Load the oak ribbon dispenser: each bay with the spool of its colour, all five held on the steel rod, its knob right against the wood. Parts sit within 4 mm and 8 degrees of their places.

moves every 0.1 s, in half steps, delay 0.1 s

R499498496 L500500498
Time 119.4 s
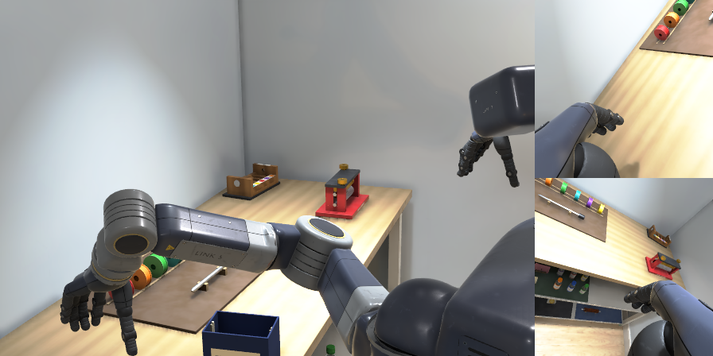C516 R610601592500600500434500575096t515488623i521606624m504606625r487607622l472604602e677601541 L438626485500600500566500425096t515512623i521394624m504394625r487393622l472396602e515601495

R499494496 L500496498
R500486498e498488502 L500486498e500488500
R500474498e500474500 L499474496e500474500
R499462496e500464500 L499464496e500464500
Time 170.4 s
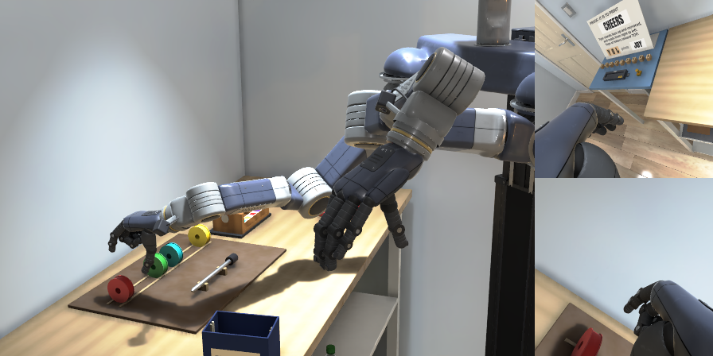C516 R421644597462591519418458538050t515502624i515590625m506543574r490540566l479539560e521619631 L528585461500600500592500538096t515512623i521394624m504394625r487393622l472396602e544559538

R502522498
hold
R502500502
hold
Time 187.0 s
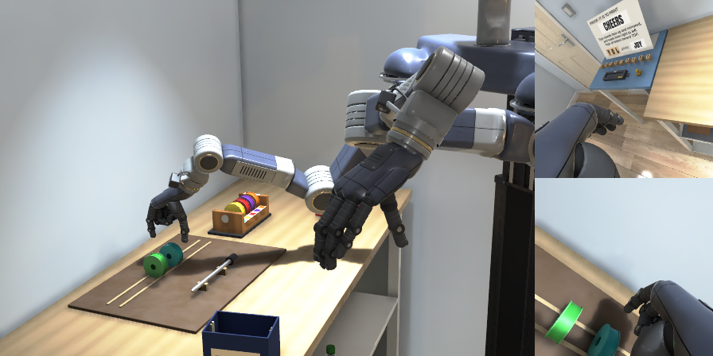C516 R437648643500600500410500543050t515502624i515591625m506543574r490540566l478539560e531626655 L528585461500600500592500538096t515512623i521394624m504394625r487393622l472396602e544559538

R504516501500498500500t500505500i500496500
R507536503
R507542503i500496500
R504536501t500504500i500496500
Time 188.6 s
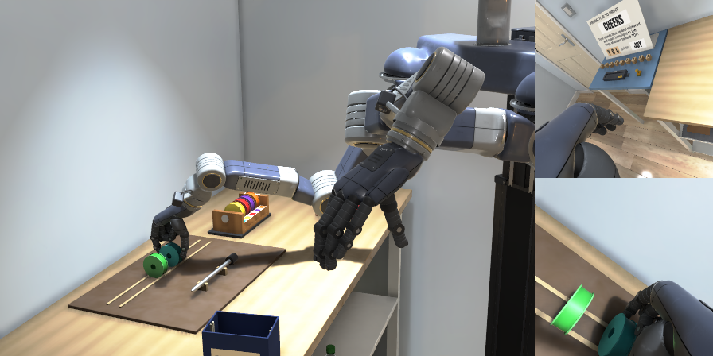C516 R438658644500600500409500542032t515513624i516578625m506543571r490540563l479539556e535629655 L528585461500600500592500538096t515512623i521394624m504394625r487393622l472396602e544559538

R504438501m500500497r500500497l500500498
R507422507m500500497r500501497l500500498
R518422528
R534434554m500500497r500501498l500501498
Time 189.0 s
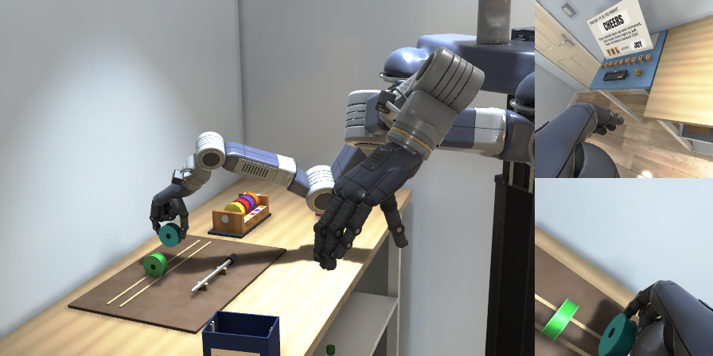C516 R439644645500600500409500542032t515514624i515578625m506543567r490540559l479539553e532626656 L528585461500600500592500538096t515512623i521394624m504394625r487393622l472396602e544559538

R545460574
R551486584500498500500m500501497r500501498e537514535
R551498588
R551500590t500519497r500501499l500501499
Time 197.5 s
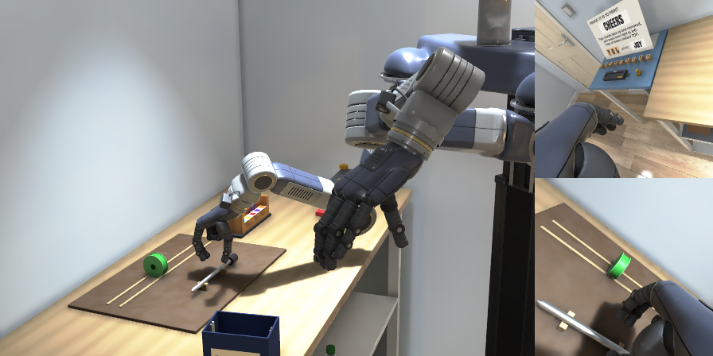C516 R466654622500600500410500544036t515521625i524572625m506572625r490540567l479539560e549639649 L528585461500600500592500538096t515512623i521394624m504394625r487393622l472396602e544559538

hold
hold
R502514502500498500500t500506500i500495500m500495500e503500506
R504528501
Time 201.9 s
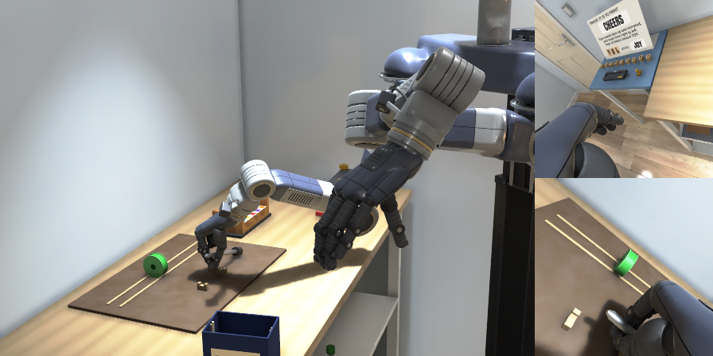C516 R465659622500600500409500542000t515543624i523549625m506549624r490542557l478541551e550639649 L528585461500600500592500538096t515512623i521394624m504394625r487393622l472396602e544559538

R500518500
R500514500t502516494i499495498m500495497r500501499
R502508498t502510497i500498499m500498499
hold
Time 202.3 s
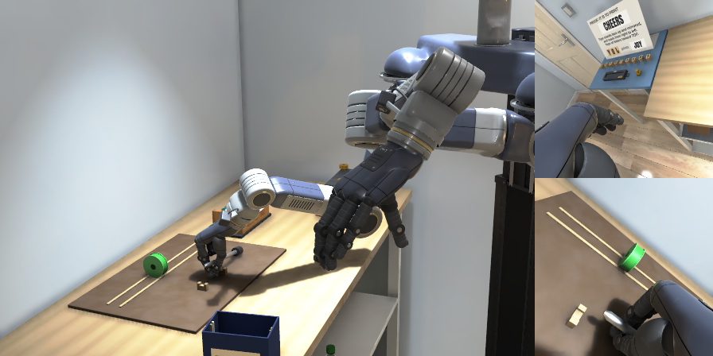C516 R465663622500600500409500543000t515543624i523549625m506549624r490543556l478542551e552640649 L528585461500600500592500538096t515512623i521394624m504394625r487393622l472396602e544559538

Rt502511496
Rm500497498
hold
hold
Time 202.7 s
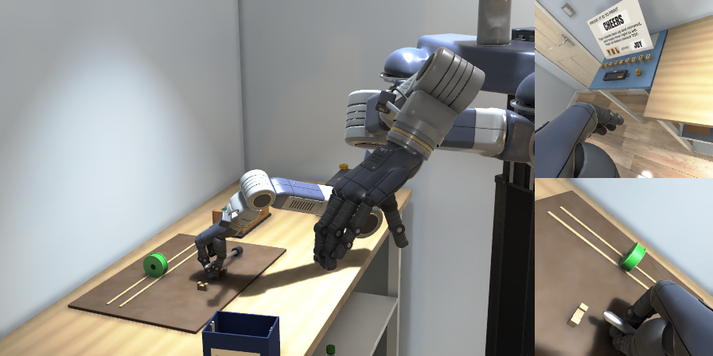C516 R465664622500600500409500542000t515543624i524549625m506550624r490543556l478542551e553640649 L528585461500600500592500538096t515512623i521394624m504394625r487393622l472396602e544559538

hold
Rm500496499
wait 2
R508498497t501506498i500499500m500498499
R513498494t500501500i500501500m500500499
Rt500499500i500501501m500502500
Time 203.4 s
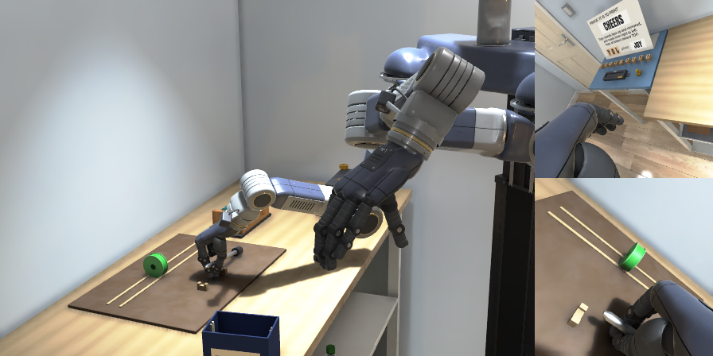C516 R465664621500600500409500542000t515542624i524549625m506550625r490543556l478542551e553640648 L528585461500600500592500538096t515512623i521394624m504394625r487393622l472396602e544559538

Rt500497500i500503501m500503500
Rt500496500i500506502m500504500
Rt500492500i500509500m500508500r500499502l500499501
Rt500482499i499516498m500516500r500498506l501498505
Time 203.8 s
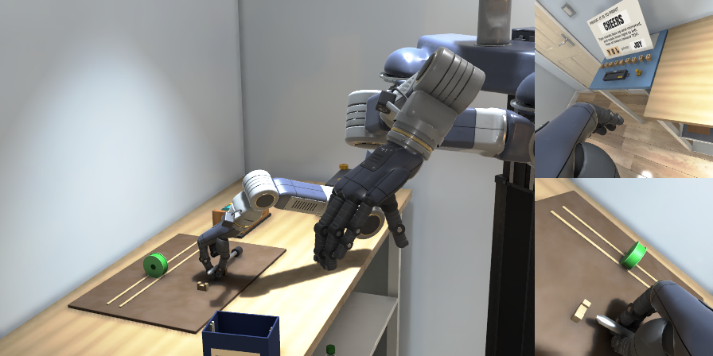C516 R466663621500600500409500542000t515539624i524553627m506553625r490543556l478542551e554640648 L528585461500600500592500538096t515512623i521394624m504394625r487393622l472396602e544559538

Rt500481499i499519498m500517500r500499504l500499504
Ri500514499r500497504l501498504
Rt500495500m500506500r500499505l500499504
Rt500501501m500502501l501499504
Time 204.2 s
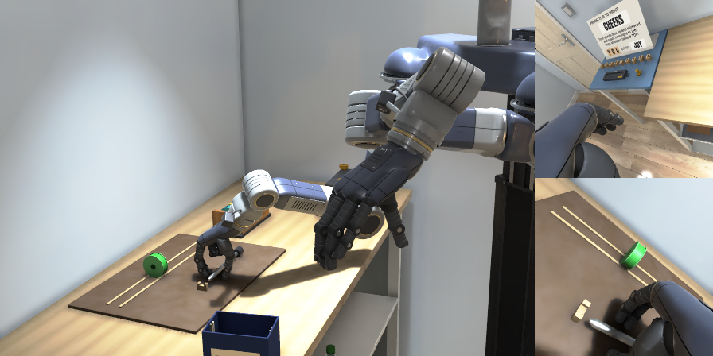C516 R466663621500600500409500542035t515520624i523572625m506570625r490541560l478540555e553640648 L528585461500600500592500538096t515512623i521394624m504394625r487393622l472396602e544559538

R502498500
R502488500r500500502
R504476501r500500501l500500501
R505464505
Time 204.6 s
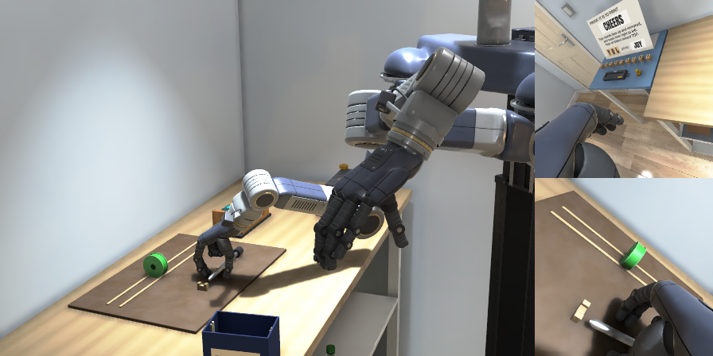C516 R466663621500600500409500542036t515521625i524573625m507572626r490540565l479539559e553640648 L528585461500600500592500538096t515512623i521394624m504394625r487393622l472396602e544559538

R506456513
R513464534
R520476554
R522488557
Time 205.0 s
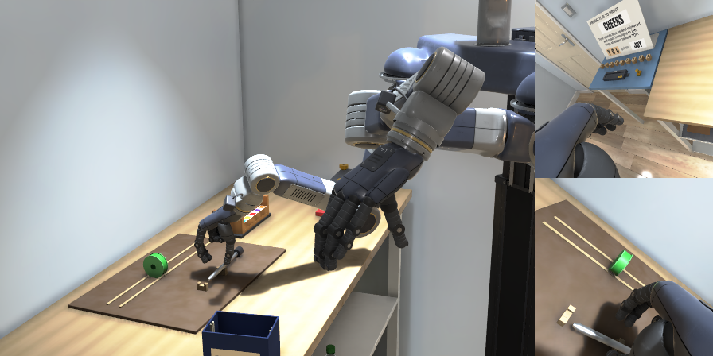C516 R468655625500600500409500542036t515521625i524573625m507572626r490540566l479539559e552640649 L528585461500600500592500538096t515512623i521394624m504394625r487393622l472396602e544559538

R520494552
R516498538e519504507
R512500525
R508500513
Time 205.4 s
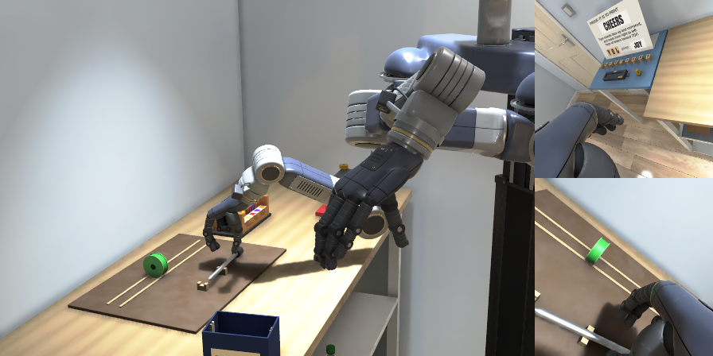C516 R471653636500600500409500542036t515521625i524573625m507572626r490540566l479539559e558641651 L528585461500600500592500538096t515512623i521394624m504394625r487393622l472396602e544559538

hold
hold
hold
R500514498496488503500t500506500i500496501m500494500
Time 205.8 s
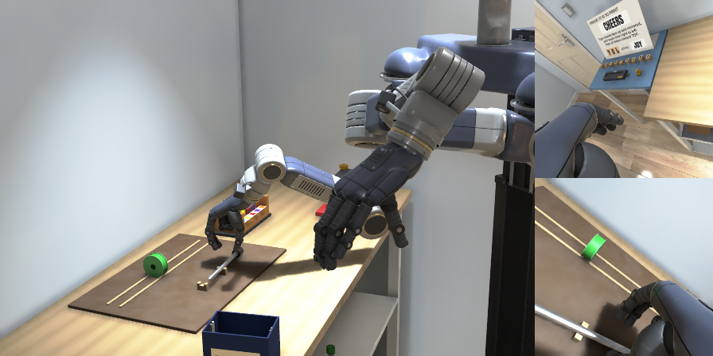C516 R472653637500600500409500542036t515521625i524573625m507572626r490540566l479539559e559642651 L528585461500600500592500538096t515512623i521394624m504394625r487393622l472396602e544559538

R499530496492480503500
R500534498494484503500t500506500i500495500m500494500
R500532498496490503500t500505500i500493500m500494500
R502524498t500505500i500493500m500494500
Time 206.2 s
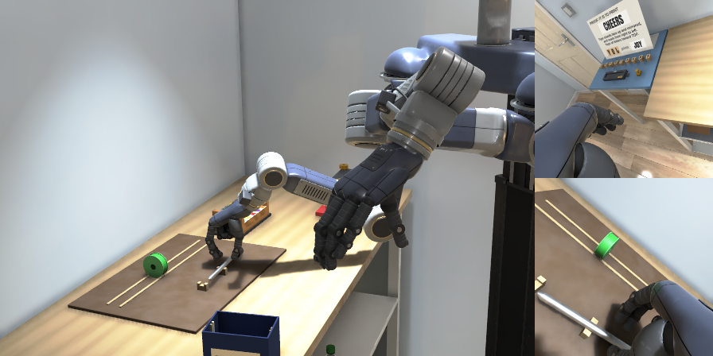C516 R472659637499600496405500532025t515527625i524568626m506566626r490540566l479539559e564643649 L528585461500600500592500538096t515512623i521394624m504394625r487393622l472396602e544559538

R502514500t500505500i500494500m500494500
Rt500505500i500493500m500494500
R502500500t500505500i500493500m500494500
Rt500505500i500493500m500494500
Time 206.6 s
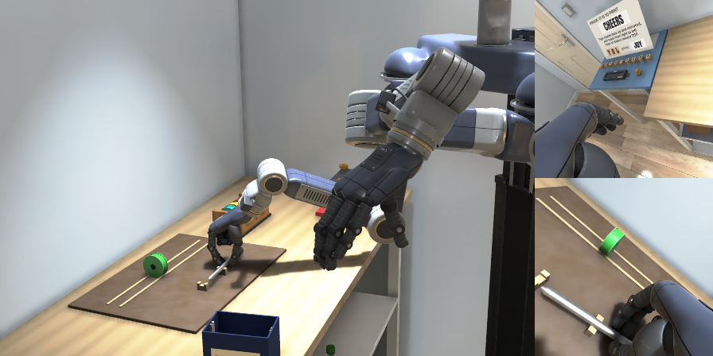C516 R471662636498600496405500531011t515533625i524560626m507558626r490540566l479539560e567644648 L528585461500600500592500538096t515512623i521394624m504394625r487393622l472396602e544559538

Rt500500499i500493499m500494499
Rt500506498i499496498m500497498
Rt501515495i498494497m499494496r500501498l500501498
Rt502524491i498492496m499493495r500500497l501500497
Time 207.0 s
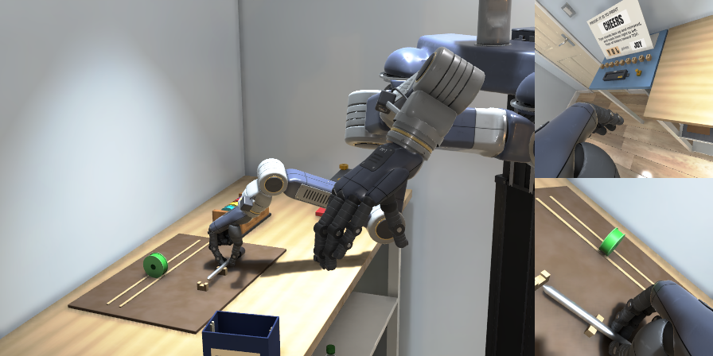C516 R471662636498600496405500531007t515533625i524555626m507554625r490540566l479539559e567644648 L528585461500600500592500538096t515512623i521394624m504394625r487393622l472396602e544559538

Rt503525490i498491496m499491495l501501497
Rt503523491i498490496r500500497l501501497
Rm499490495r500500497
Rl500500498
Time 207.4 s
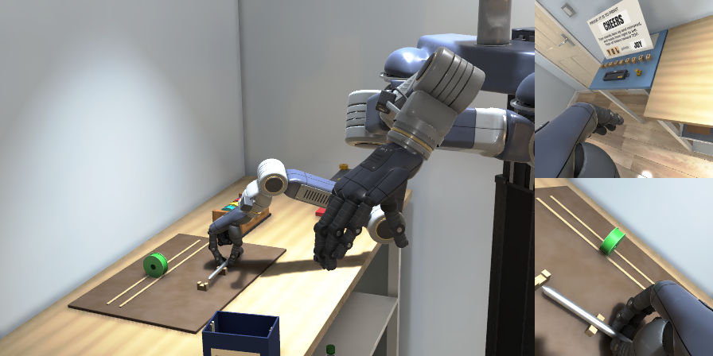C516 R472662636498600496405500531005t515536624i523555625m507555625r490540562l479540556e567644648 L528585461500600500592500538096t515512623i521394624m504394625r487393622l472396602e544559538

Rr500500497l500500498
R502488502
R502478502r500501497l500501498
R502464500
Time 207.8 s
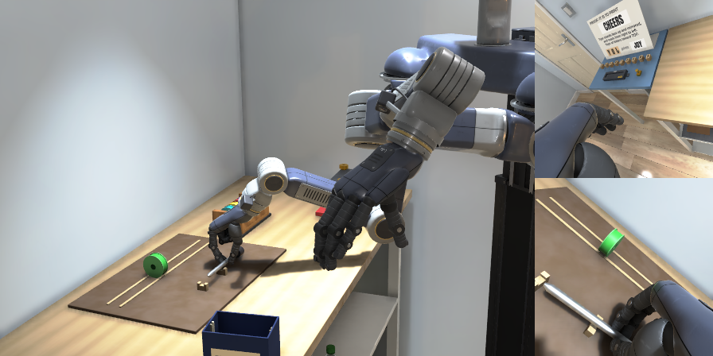C516 R472661636499600495405500531005t515536624i523555625m506555625r490540559l479540553e567644648 L528585461500600500592500538096t515512623i521394624m504394625r487393622l472396602e544559538

R502452500
R502446500r500501499l500501498
R502446500
R502456500
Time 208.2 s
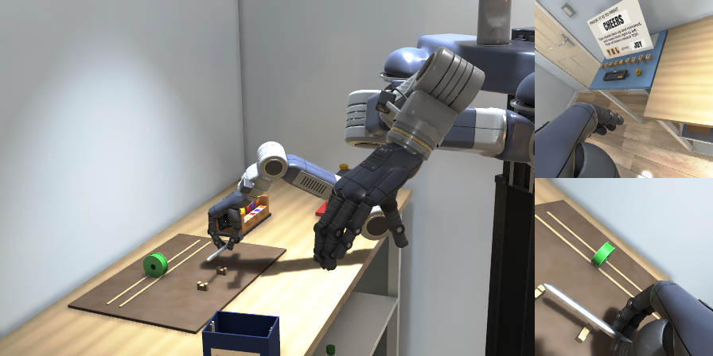C516 R472651636498600496405500531005t515536624i523555625m506555625r490541557l478542551e561642650 L528585461500600500592500538096t515512623i521394624m504394625r487393622l472396602e544559538

R502468500r499501499e474490518
R502482500
hold
hold
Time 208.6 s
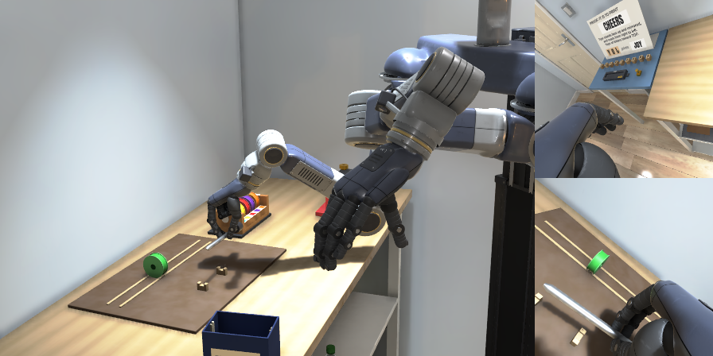C516 R472645636498600495405500531005t515536624i523555625m506555625r490542556l478542551e557640653 L528585461500600500592500538096t515512623i521394624m504394625r487393622l472396602e544559538

hold
R503488510
R507478521
R512472539
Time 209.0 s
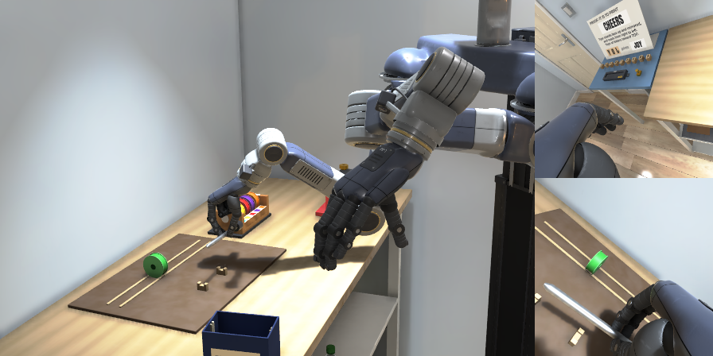C516 R472644638498600495405500531005t515536624i523555625m506555625r490542556l478542551e556640654 L528585461500600500592500538096t515512623i521394624m504394625r487393622l472396602e544559538

R514474557502500500500
R519480576
R523490592502502500500
R525496600504504501500
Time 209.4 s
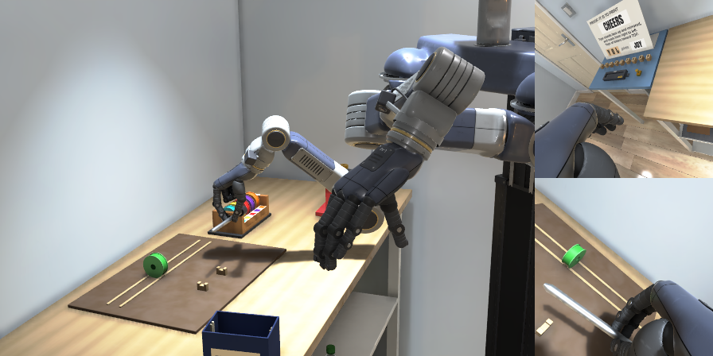C516 R475639652498600496405500531005t515536624i523555625m506555625r490542556l478542551e557640656 L528585461500600500592500538096t515512623i521394624m504394625r487393622l472396602e544559538

R525498601504504501500
R527498603504504501500
R527500603506504501500e519498519
R525500603506504501500
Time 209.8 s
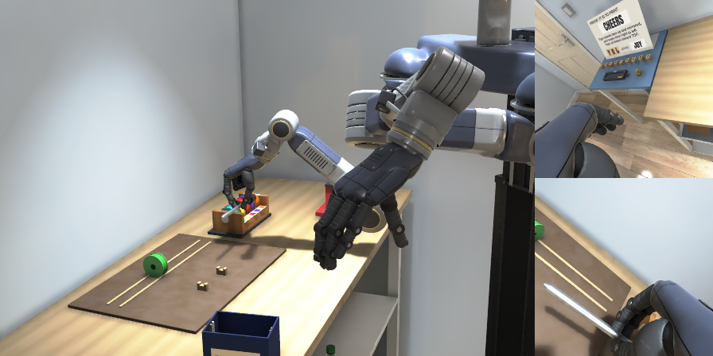C516 R480639675497600499406498534005t515536624i523555625m506555625r490542556l478542551e562641658 L528585461500600500592500538096t515512623i521394624m504394625r487393622l472396602e544559538

R525498603507504503500
R527498601505504503500
R527498601504504501500
R525498603506504501500
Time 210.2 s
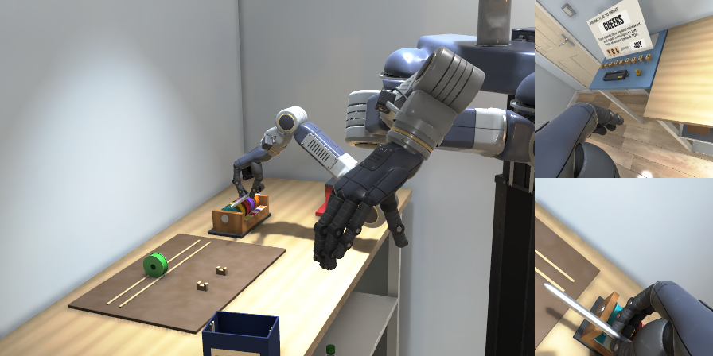C516 R485640698496600503407495537005t515536624i523555625m506555625r490542556l478542551e565639663 L528585461500600500592500538096t515512623i521394624m504394625r487393622l472396602e544559538

R525496603507504503500
R527496603507504503500e505482538
R527498603506504501500e506478542
R527496603506504501500e493478535
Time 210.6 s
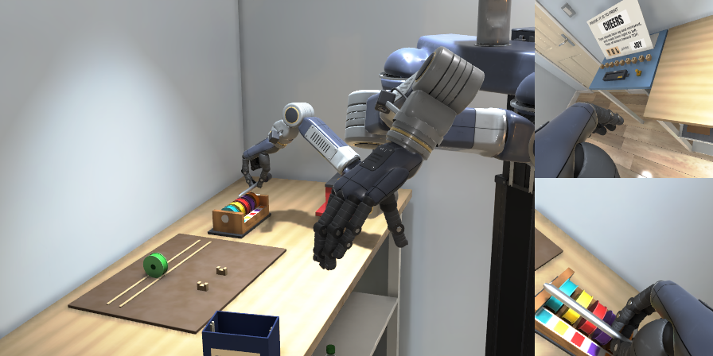C516 R490640722495600507408492539005t515536624i523555625m506555625r490542556l478542551e565636670 L528585461500600500592500538096t515512623i521394624m504394625r487393622l472396602e544559538

R527496601504504501500e484478531
R525498601504502501500
R525498603504502501500
R527500601
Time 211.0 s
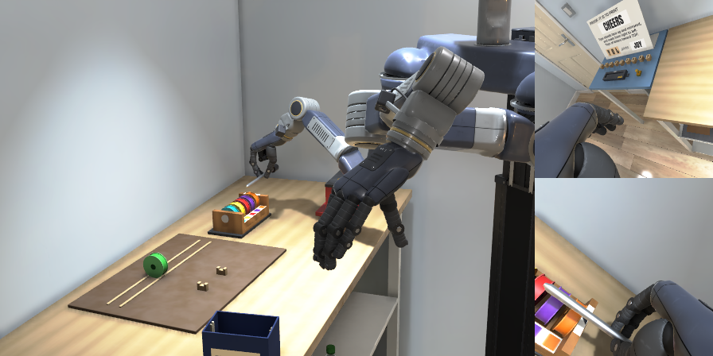C516 R495640745494599510409491540005t515536624i523555625m506555625r490542556l478542551e563631679 L528585461500600500592500538096t515512623i521394624m504394625r487393622l472396602e544559538

R526506595
R519530572
R511552545
R505560520t502521492r500501500
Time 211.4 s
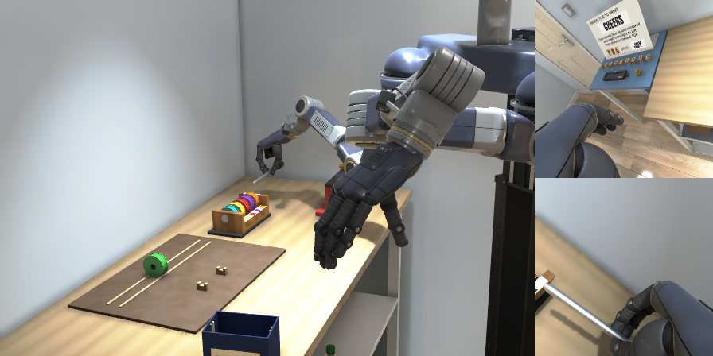C516 R499645764494599510409491541005t515536624i523555625m506555625r490542556l478542551e562622688 L528585461500600500592500538096t515512623i521394624m504394625r487393622l472396602e544559538

R502554502
R501540494
R501526496
R502512498
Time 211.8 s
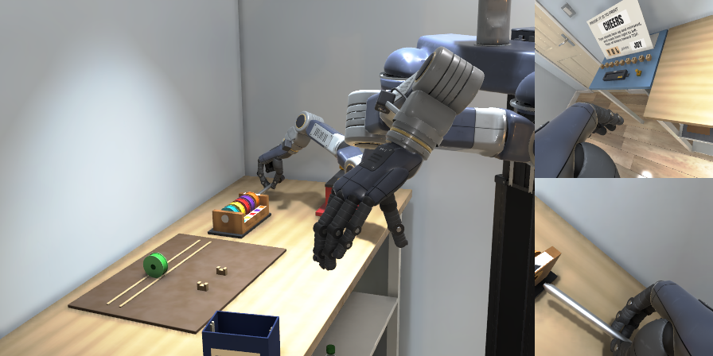C516 R499656765494599510409490541005t515536624i523555625m506555625r490543556l478542551e563624687 L528585461500600500592500538096t515512623i521394624m504394625r487393622l472396602e544559538

hold
hold
hold
hold
hold
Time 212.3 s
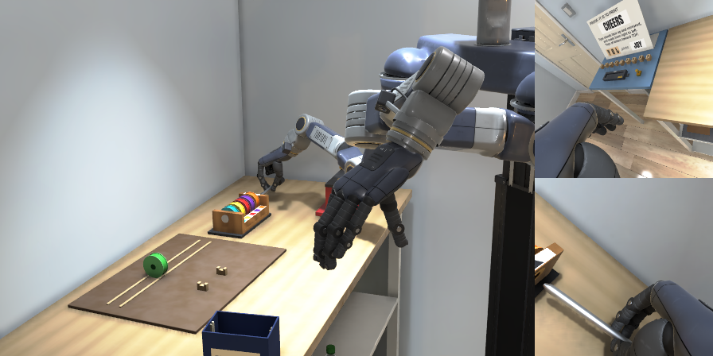C516 R499657765494599511409490541005t515536624i523555625m506555625r490543556l478542551e563624686 L528585461500600500592500538096t515512623i521394624m504394625r487393622l472396602e544559538

R504496497
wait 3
R499494496500500502500
R497492492498500502500
R497494490
R499496490
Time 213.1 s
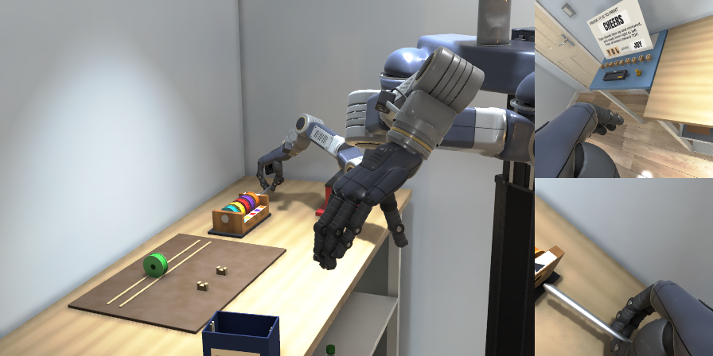C516 R498657764493599510409490541005t515536624i523555625m506555625r490543556l478542551e563625686 L528585461500600500592500538096t515512623i521394624m504394625r487393622l472396602e544559538

R498498488
R496498488
R496498486
R496498486
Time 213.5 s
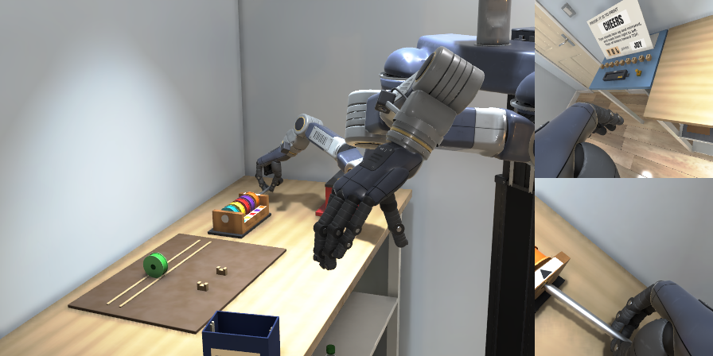C516 R497656762493599510409490541005t515536624i523555625m506555625r490543556l478542551e563626684 L528585461500600500592500538096t515512623i521394624m504394625r487393622l472396602e544559538

hold
hold
hold
R499496492
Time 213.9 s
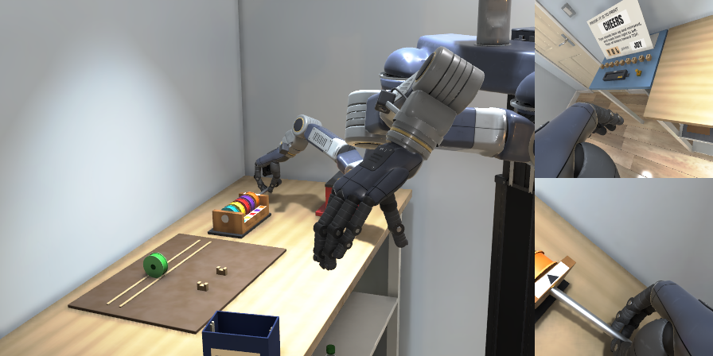C516 R497657761493599510409490541005t515536624i523555625m506555625r490543556l478542551e563627683 L528585461500600500592500538096t515512623i521394624m504394625r487393622l472396602e544559538

R495496482502500500500
R492498473
R489496467
R486496462
